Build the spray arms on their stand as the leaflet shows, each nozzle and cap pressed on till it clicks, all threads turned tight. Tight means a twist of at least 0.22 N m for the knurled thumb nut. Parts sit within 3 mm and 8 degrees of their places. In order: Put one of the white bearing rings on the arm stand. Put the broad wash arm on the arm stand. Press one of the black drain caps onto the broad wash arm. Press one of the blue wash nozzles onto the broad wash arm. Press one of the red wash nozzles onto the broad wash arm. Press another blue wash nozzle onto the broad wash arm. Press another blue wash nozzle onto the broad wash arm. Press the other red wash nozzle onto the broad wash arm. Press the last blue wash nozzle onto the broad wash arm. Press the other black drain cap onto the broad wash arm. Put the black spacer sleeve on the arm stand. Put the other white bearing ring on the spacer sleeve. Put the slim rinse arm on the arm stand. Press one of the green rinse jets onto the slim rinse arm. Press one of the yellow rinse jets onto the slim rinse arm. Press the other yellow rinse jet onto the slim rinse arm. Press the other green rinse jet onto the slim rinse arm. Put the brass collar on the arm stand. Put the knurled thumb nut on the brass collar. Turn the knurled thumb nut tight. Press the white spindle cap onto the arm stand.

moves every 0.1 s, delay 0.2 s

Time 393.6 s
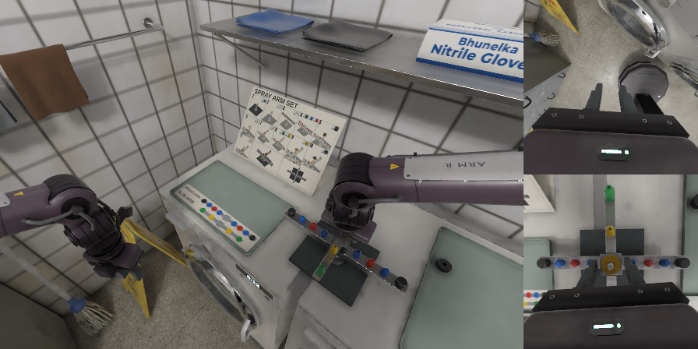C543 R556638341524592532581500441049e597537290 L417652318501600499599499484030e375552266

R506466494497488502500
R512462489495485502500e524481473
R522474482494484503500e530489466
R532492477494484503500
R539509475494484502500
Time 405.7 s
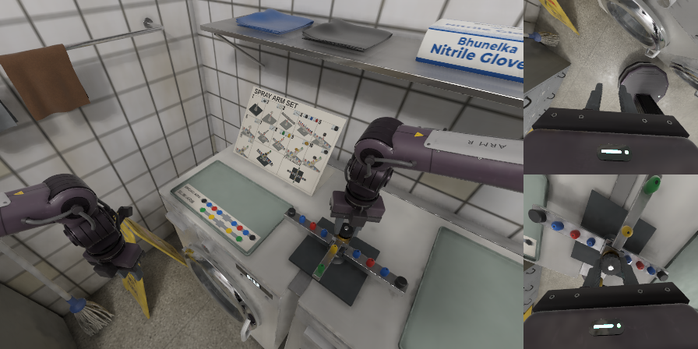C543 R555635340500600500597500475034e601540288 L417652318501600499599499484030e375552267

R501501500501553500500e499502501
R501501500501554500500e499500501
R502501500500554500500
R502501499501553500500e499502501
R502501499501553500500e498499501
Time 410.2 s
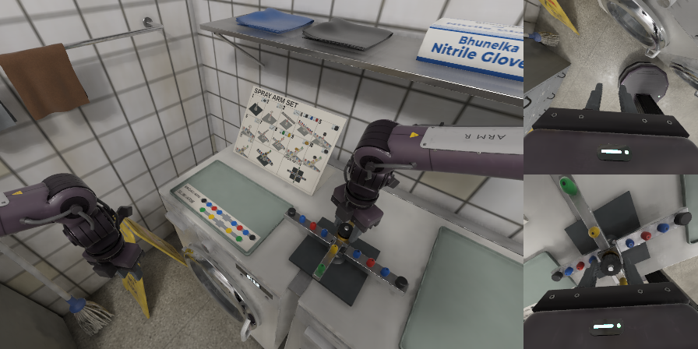C543 R555635340500600500557500418045e598532288 L417652318501600499599499484030e375552266

R501499499500446500500e499502501
R501499499500446501500
R501500498500446501500e500502501
R501499499500446500500
R501499499500446500500e498502502
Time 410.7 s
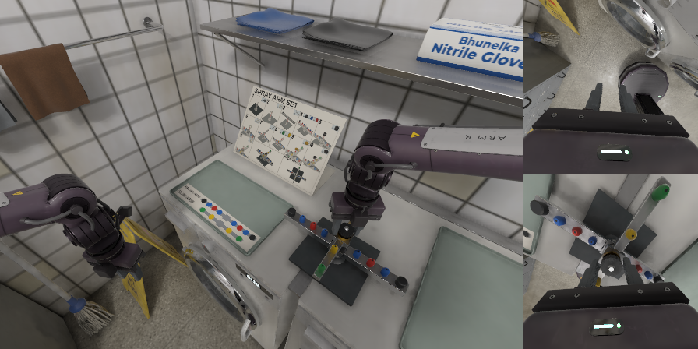C543 R555635340500600500600500506045e598532288 L417652318501600499599499484030e375552266

R500499499500446500500
R501500498500446500500e500503501
R501499499500446500500
R502500499500446501500e499501501
R501499499500446501500
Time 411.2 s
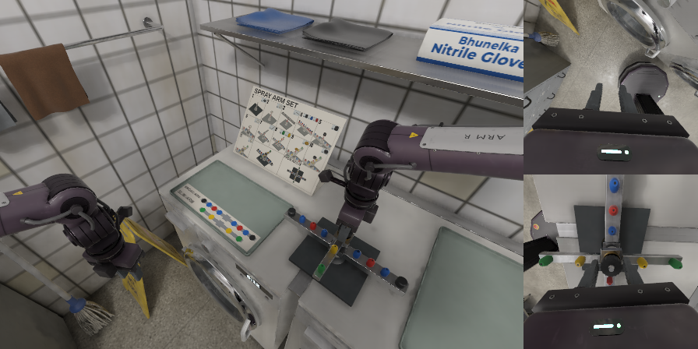C543 R555635340500600500545500589045e598532288 L417652318501600499599499484030e375552266

R501499498500446500500
R500499499500447500500
R500499499500464500500
R501499498500486500500
hold
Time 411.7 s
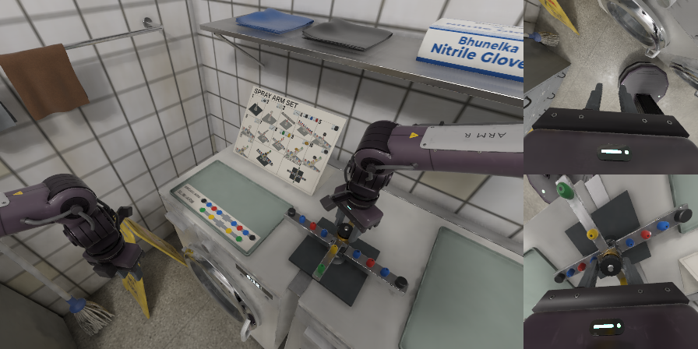C543 R555635340500600500447500585045e596529288 L417652318501600499599499484030e375552266

R502500499500500500460
R501500499500501500460
R500500499500501500460
hold
R501499498501500500460
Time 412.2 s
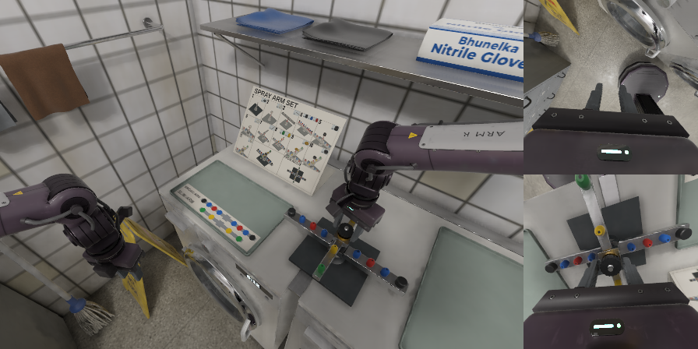C543 R555635340500600500437500578045e595528288 L417652318501600499599499484030e375552266

R501499499501500500490
R501499499500501500490
R501499499500518501490
R501499499500541501500
R501499499500552500500
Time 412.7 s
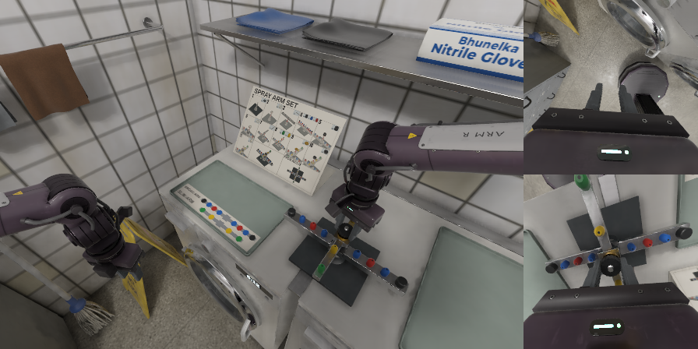C543 R555635340500600500438500578034e595528288 L417652318501600499599499484030e375552266

R501499499501554500500
R501499499501554500500
R501499498500554500500
R501499498500554500500
R501499498501555500500
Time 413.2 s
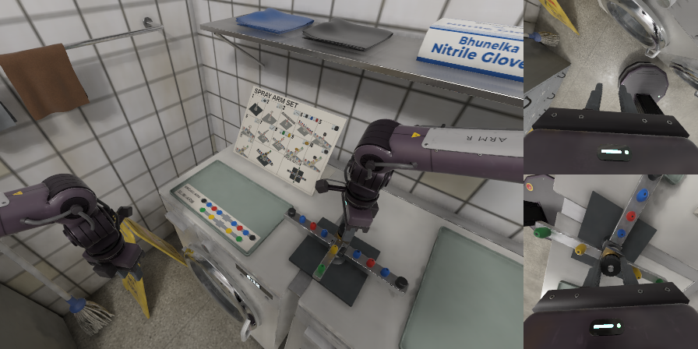C543 R555635340500600500524500597034e599534288 L417652318501600499599499484030e375552266

R500499498501555500500e502509501
R500499498500554500500
R500499498500554500500e499501501
R500499498500555500500
R500499498500554500500e495498503
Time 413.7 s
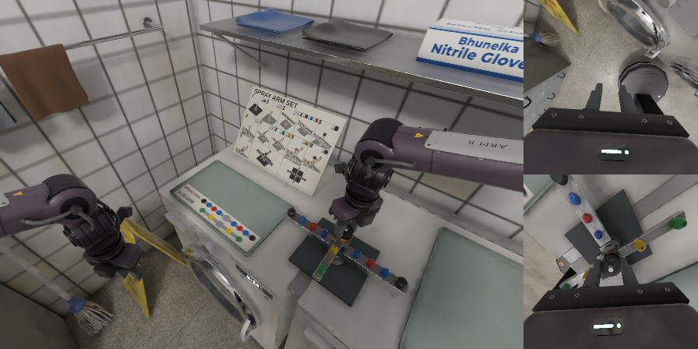C543 R555635340500600500596500528034e602541287 L417652318501600499599499484030e375552266

R500499498500554500500
R500499498500554500500e497499502
R500499498500555500500e497499502
R500499498500554500500e498502502
R500499498500554500500e497500502
